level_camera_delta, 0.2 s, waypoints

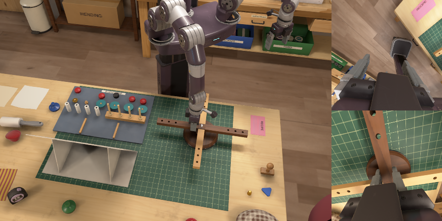R 131 1232 884, 0 100 1, 18 -1 98, 32. L 552 998 1222, 0 100 0, -91 0 -42, 94. Base. Camera 1311, -1 78 62, 100 1 0

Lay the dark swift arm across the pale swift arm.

R501503499500500500513 L500500500 B500500500
